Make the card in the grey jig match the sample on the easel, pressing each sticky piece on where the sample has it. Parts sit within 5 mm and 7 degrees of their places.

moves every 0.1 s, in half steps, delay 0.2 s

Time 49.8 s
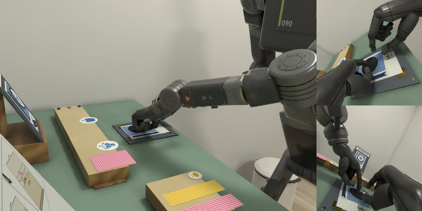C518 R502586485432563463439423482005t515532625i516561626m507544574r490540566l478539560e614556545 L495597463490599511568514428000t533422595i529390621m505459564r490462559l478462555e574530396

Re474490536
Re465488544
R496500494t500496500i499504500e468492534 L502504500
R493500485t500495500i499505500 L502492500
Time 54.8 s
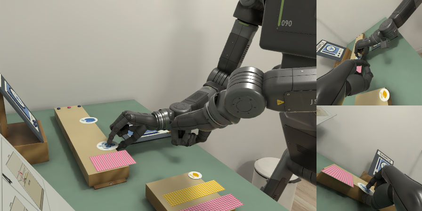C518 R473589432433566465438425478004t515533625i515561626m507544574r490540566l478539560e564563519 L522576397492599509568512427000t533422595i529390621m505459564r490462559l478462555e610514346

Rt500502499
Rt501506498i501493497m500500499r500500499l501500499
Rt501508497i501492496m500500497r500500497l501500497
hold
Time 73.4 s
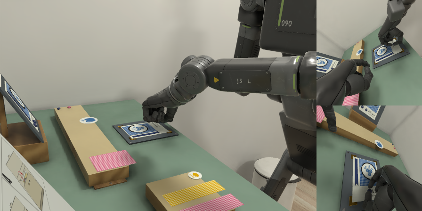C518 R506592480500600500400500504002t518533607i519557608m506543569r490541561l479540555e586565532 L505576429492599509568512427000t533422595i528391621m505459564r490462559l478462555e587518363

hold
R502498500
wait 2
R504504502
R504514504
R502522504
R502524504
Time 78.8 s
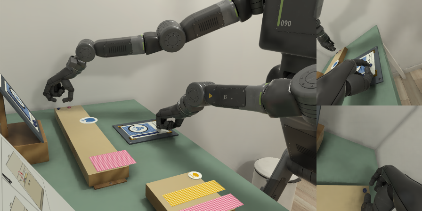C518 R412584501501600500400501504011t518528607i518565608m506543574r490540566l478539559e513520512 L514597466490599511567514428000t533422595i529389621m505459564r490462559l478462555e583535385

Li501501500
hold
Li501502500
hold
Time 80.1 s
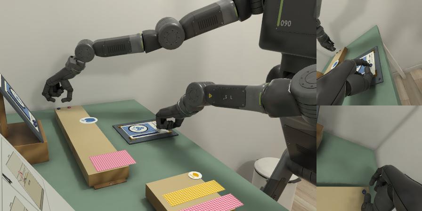C518 R412584501500600500400500504011t518528607i518565608m506543574r490540566l478539559e512518511 L514597466491599511568514428000t533422595i529390621m505459564r490462559l478462555e583535385

Re491470489 L494440470i500501500
L496454474i500497499
L501478488i500496499
hold
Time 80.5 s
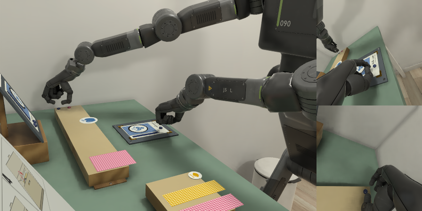C518 R411586501500600500400500504011t518528607i518565608m506543574r490540566l478539559e509510508 L513590463492599509567512427000t533422595i529394622m505459564r490462559l478462555e582531381

hold
hold
hold
hold
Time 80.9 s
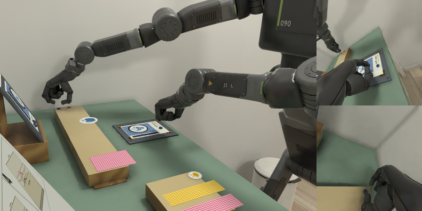C518 R411586501500600500400500504011t518528607i518565608m506543574r490540566l478539559e509510508 L513588462492599509567512427000t533422595i529390621m505459564r490462559l478462555e581529380

R506494498
hold
hold
hold
hold
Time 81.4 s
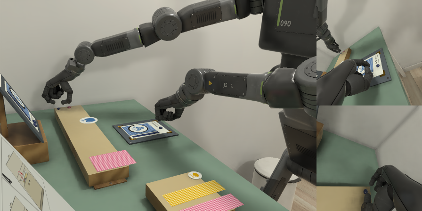C518 R411586501500600500400500504011t518528607i518565608m506543574r490540566l478539559e509509508 L513588462492599509567512427000t533422595i529390621m505459564r490462559l478462555e581529380

Re496492498
hold
hold
hold
hold
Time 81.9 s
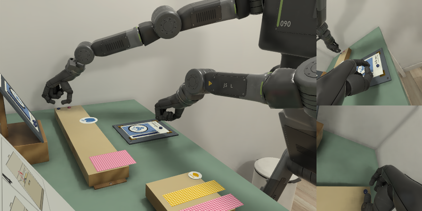C518 R411586501500600500400500504011t518528607i518565608m506543574r490540566l478539559e509508508 L513588462492599509567512427000t533422595i529390621m505459564r490462559l478462555e581530380

R502490500e513542513 L501494488
R504482500e524574526 L498488474
R508472503500502500500 L489478449
R510468499 L485470429
R508468499 L480466408e510456447
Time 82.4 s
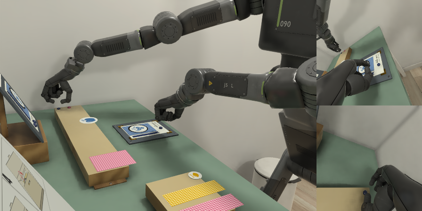C518 R411584501500600500400500504011t518528607i518565608m506543574r490540566l478539559e511515510 L512587460492599509567512427000t533422595i529390621m505459564r490462559l478462555e581529378

R506474498 L479464400
L479464400
L480468412
L486476437
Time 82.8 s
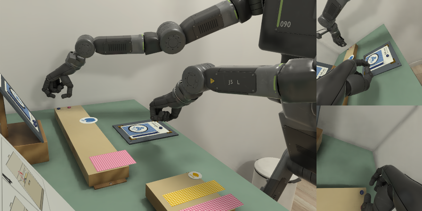C518 R412580501500600500400500504011t518528607i518565608m506543574r490540566l478539559e514522513 L509581444492599509567512427000t533422595i529390621m505459564r490462559l478462555e583521368

L493484457
L499490480
hold
hold
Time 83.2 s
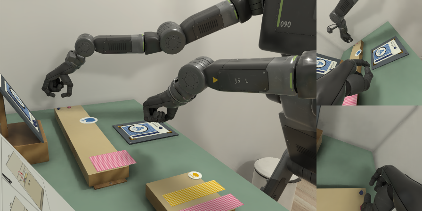C518 R412579501500600500400500504011t518528607i518565608m506543574r490540566l478539559e513522513 L505577430492599509567512427000t533422595i529390621m505459564r490462559l478462555e586517362

hold
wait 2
R502496498
L504498502
hold
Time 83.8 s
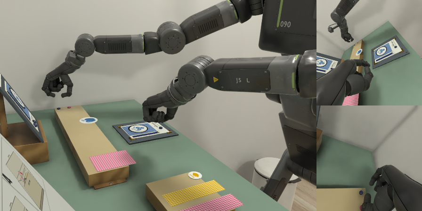C518 R412579501500600500400500504011t518528607i518565608m506543574r490540566l478539559e513522513 L505576429492599509567512427000t533422595i529390621m505459564r490462559l478462555e587517362

R504496500
hold
L502498498
hold
R504494500e498504498 L502496498e498500498
Re500514500 Le498504496
Re500526502 Le496512494
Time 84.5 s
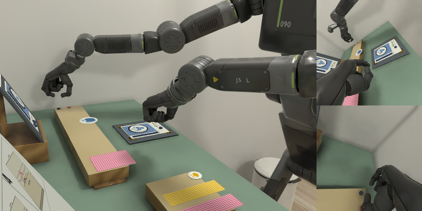C518 R412579501500600500400500504011t518528607i518565608m506543574r490540566l478539559e513521513 L505576429492599509567512427000t533422595i529390621m505459564r490462559l478462555e586517362

Re500534506 Le497516492
Re498540506 Le497520490
Re498542506 Le495522490
Re496542504 Le495522490
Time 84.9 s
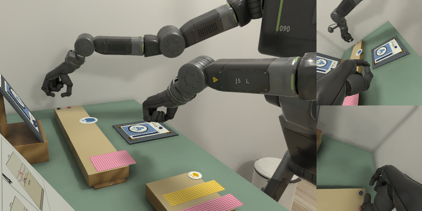C518 R412579501500600500400500504011t518528607i518565608m506543574r490540566l478539559e514526514 L505576429492599509567512427000t533422595i529390621m505459564r490462559l478462555e586519361

Re494542504 Le495522490
Re494538504 Le495522490
R502496498e494534504 Le495522492
Re494528502 L502498500e494518494
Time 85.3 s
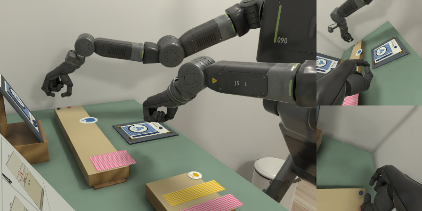C518 R412579501500600500400500504011t518528607i518565608m506543574r490540566l478539559e513535515 L505576429492599509567512427000t533422595i529390621m505459564r490462559l478462555e585523359

Re494520502 Le494514496
R502496500
hold
hold
